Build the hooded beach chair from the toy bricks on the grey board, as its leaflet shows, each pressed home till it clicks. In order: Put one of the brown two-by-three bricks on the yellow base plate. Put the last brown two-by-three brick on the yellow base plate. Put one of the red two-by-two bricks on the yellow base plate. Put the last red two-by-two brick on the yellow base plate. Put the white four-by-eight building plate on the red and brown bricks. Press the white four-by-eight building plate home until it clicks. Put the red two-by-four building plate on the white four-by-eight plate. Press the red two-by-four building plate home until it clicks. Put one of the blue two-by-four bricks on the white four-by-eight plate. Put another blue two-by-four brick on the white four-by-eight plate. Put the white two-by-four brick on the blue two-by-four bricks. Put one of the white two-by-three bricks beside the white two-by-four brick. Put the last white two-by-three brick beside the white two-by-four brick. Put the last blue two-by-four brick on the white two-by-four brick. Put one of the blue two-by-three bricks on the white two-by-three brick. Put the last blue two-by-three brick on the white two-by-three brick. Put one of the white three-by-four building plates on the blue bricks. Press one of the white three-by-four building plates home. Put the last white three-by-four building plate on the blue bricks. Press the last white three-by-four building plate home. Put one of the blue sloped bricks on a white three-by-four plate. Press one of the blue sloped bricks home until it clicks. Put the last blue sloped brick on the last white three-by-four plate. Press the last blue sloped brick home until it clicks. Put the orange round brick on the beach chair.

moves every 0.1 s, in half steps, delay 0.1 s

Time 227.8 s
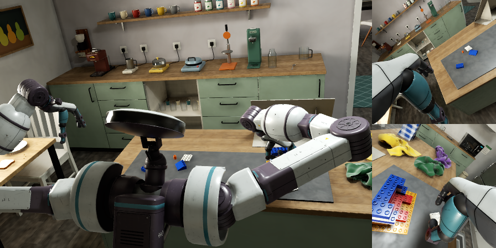C525 R576713576500600502593500463027t524526633i524591636m508555592e611642490 L356643572500600500471500404119t521514652i530370654m506370654e277659492

R498522468496558502500e492484516
R500524468496558502500e496494510
R502526467498556501500e500506504
R501530470499554503500e504516498
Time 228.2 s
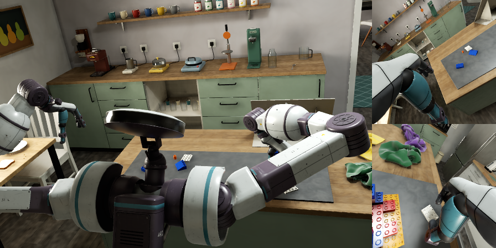C525 R576717569501600501569500427029t524524633i524593635m508555593e609639493 L356643572500600500471500404119t521514652i530370654m506370654e277658492

R501530471499550503500e506516493
R501530476499544503500
R500528483498536501500
R499528487498526501500
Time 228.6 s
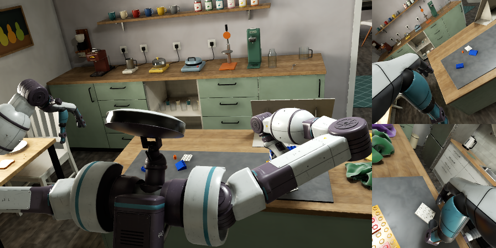C525 R577724563501600501536500407029t524524633i524593635m508555593e610644491 L356643571500600500471500404119t521514652i530370654m506370654e277659492

R500526494499516503500
R500518500
R500506500500502500500
hold
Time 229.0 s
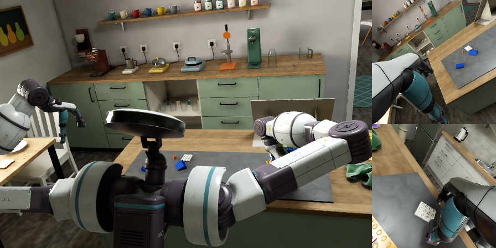C525 R577728562500600500529500404029t524524633i524593635m508555593e611646492 L356643572500600500471500404119t521514652i530370654m506370654e277659492

hold
hold
R512518493
R521534487498502501500
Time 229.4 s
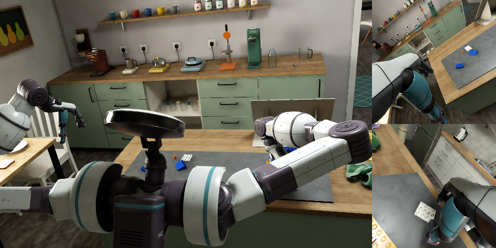C525 R577728562500600501529500404029t524524633i524593635m508555593e611646491 L356643572500600500471500404119t521514652i530370654m506370654e277659492

R518536491
R509530496
R502526499
R500522500e501504502
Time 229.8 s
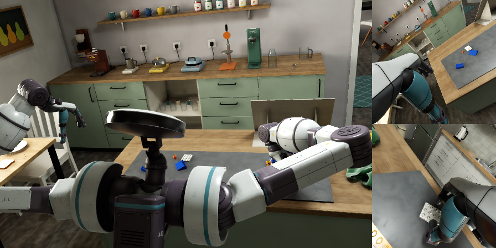C525 R580736560500600499528499404029t524524633i524593635m508555593e612649490 L356643572500600500471500404119t521514652i530370654m506370654e277659492

R500516500e499496503
R500510500t500501500i500498500e499498503
Rt501504500i501495500
R500500500t500504500
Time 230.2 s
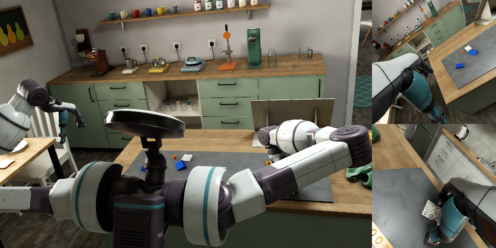C525 R580739560500600500528500404027t524525633i525591635m508555593e612650491 L356643572500600500471500404119t521514652i530370654m506370654e277659492

Rt500505500i501495500
Rt500499500i500499500
Rt501506498i501493497m500500498
Rt501514496i502486495m500499496
Rt502519494i503482493
Ri503483493m500500496
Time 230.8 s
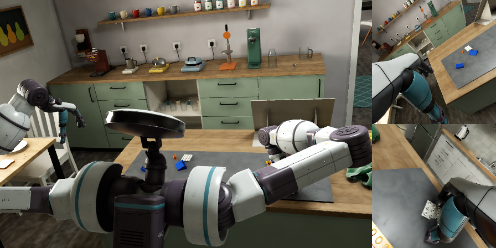C525 R580739560500600500528500404024t524527633i525588635m508554591e612650491 L356643572500600500471500404119t521514652i530370654m506370654e277659492

R500500500i503482493m500500496
R500496500t501518494i502483493m500500496
R500484500m500500496
R501468502t501517495i502484494m500500496
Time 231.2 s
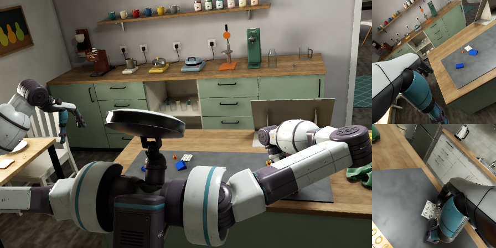C525 R580738560500600500528500404024t524527634i525588635m509554585e612649491 L356643572500600500471500404119t521514652i530370654m506370654e277659492

R502450506500502500500m500500496
R503434514500504500500t501516494m500500496
R509422533500508500500t501516494i503485494m500501497e490466513
R518416555499514498500e481458534
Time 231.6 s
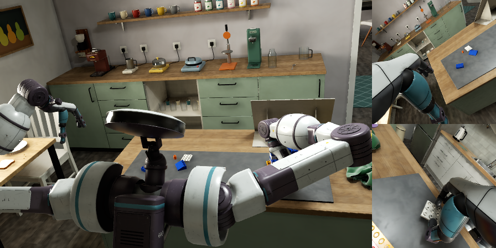C525 R581726562500600500526500404024t525527634i525588635m509554580e611645491 L356643571500600500471500404119t521514652i530370654m506370654e277659492

R524424581499518498500t501515495m500501499e473458554
R530436600499520498500e461454574
R533446612501522497500i502486495e451454587
R533456614501520497500e442456595
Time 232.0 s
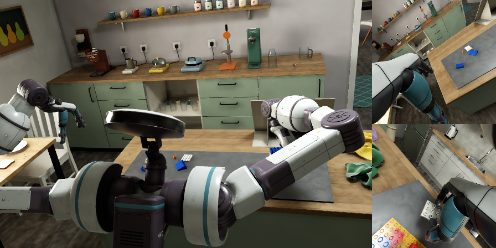C525 R586710581501600500512500401025t525527634i526588635m509555579e603635506 L356643571500600500472500404119t521514652i530370654m506370654e277658492

R533472607501518497500e440472596
R532486599501516497500e440486591
R525516576503512497500i501486495e454504573
R517538552503508497500
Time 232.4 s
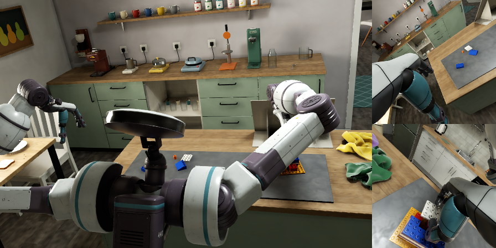C525 R592704601501600499500499400024t525527634i526588635m509555579e593631521 L356643572500600500472500404119t521514652i530370654m506370654e277659492

R511544526501506497500
R506536509
R500520500
hold
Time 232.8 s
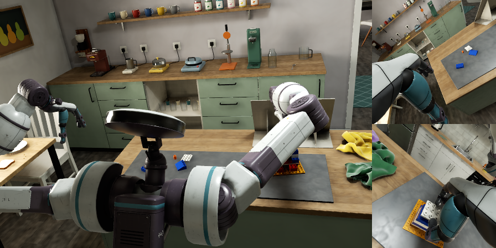C525 R595712609502600499495499400025t525527634i525588636m509555579e589636529 L356643572500600500471500404119t521514652i530370654m506370654e277659492

hold
R500500500502500499500
hold
hold
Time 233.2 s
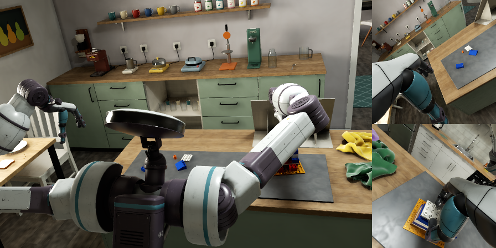C525 R595713609503600500495500400025t525527634i525588636m509555579e589636529 L356643572500600500472500404119t521514652i530370654m506370654e277659492

R500504500
R500506500503500501500
R502508499
R502506499
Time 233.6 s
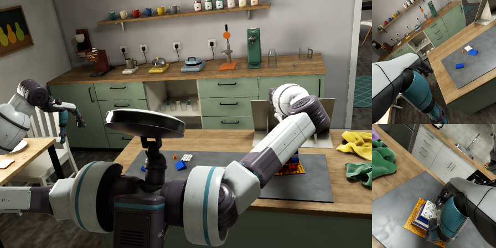C525 R595714609502600501495501400025t525527634i525588636m509555579e589636528 L356643572500600500472500404119t521514652i530370654m506370654e277659492

R500508500
R500508500
R500510500
R500510500
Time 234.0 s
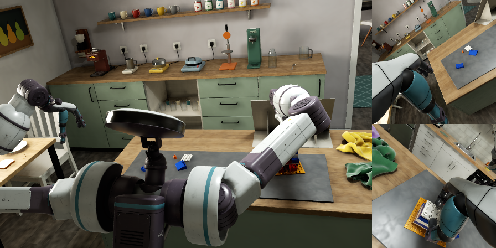C525 R595715609502600501495501400025t525527634i525588635m509555579e590637528 L356643572500600500471500404119t521514652i530370654m506370654e277659492

hold
hold
hold
R501502502
hold
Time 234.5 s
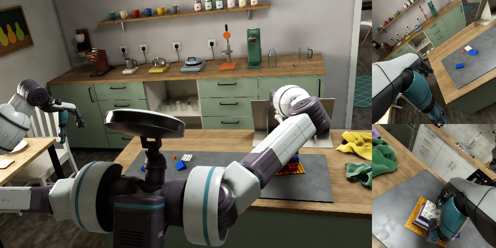C525 R595716609502600501495502400025t524527634i525588636m509555579e590637528 L356643571500600500471500404119t521514652i530370654m506370654e277659492

hold
hold
R500500500
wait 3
Rt500511497i502490497
Rt500503499i500497499
Rt500499500i500501500
hold
Rt500498500i500502500
Rt500498500
Rt500496501i499504500m500499504
Rt500496502i499504502m500500507
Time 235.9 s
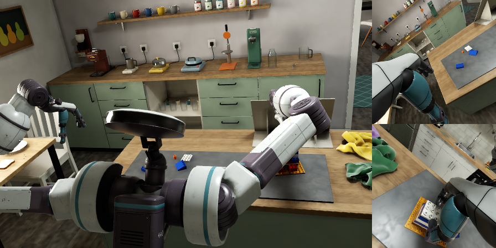C525 R595716609502600501495501400028t524525634i525590636m509555579e590637528 L356643572500600500471500404119t521514652i530370654m506370654e277659492

Rm500500507
Rm500500508
Rm500500507
Rt499500500m500500505
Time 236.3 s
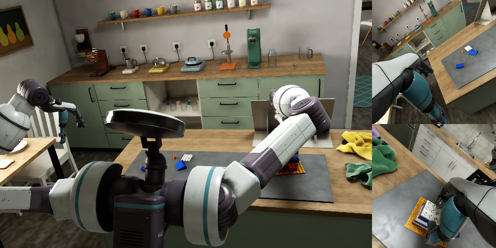C525 R595716609502600501495501400033t524522636i524594638m509555589e590637528 L356643572500600500471500404119t521514652i530370654m506370654e277659492

R500496500m500500503
R500486500
R499480503
R500478506
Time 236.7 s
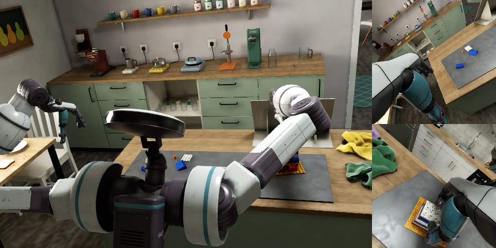C525 R595714609502600501495501400032t523522636i524594638m509555593e590636528 L356643572500600500471500404119t521514652i530370654m506370654e277659492

R501482513499500503500t500502498
R500490526t500503499i500497499m500500499
R500500537t501502498i501498498m500499500
R502504536498500501500t500502500i500498499
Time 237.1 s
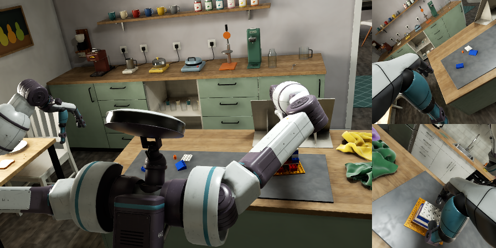C525 R595710613501600501495501400029t524524635i524592637m509555592e586637533 L356643571500600500472500404119t521514652i530370654m506370654e277659492

R501506530t500503500i500497500m500500497e471504534
R501506519t500499499i500501499m500501500
R501508508
R500512500m500500502
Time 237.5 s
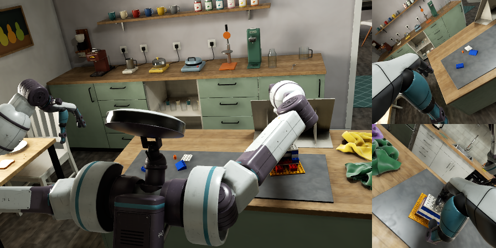C525 R595712618500600500495500400028t524525634i524591636m509555592e582638538 L356643572500600500471500404119t521514652i530370654m506370654e277659492

R500514500
R500516500
R500516500
R500516500
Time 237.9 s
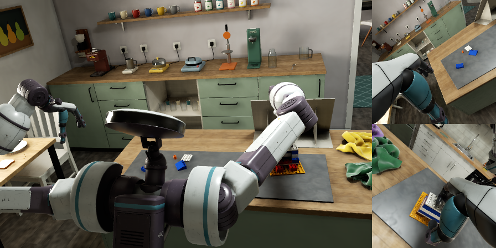C525 R595714618500600500495500400029t524524633i525592634m509554593e582640539 L356643571500600500471500404119t521514652i530370654m506370654e277659492

R501522502
R502528504
R502532504i499502503
R503534503i499502504
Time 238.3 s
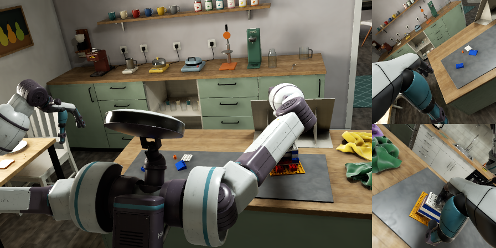C525 R595715618500600499495499400029t524524633i525591632m509554593e581641540 L356643571500600500471500404119t521514652i530370654m506370654e277659492

R503538503i499503505
R504538505i499503506
R502538506i498504506
Ri498505507
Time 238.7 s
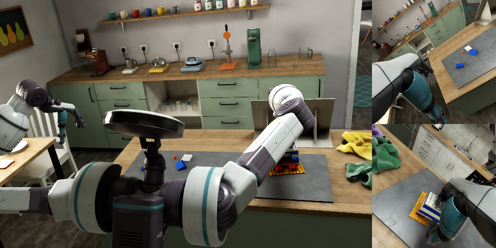C525 R595716618500600498495498400029t524524633i525590632m509554593e581642540 L356643571500600500471500404119t521514652i530370654m506370654e277659492

hold
R502534506i498506508
R502524506i498507508
R502514504
R502506504i498508506
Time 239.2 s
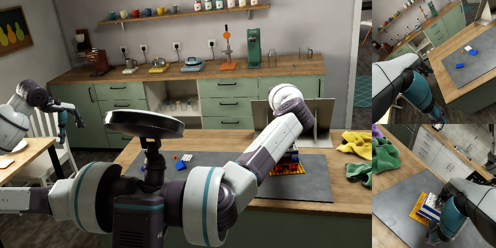C525 R595715618500600498495498400029t524524633i525591636m509554593e581641540 L356643571500600500472500404119t521514652i530370654m506370654e277659492

R501496502
R500488500504500500500i499507503
R499480498i499506501
R499470498i500502498e495470493
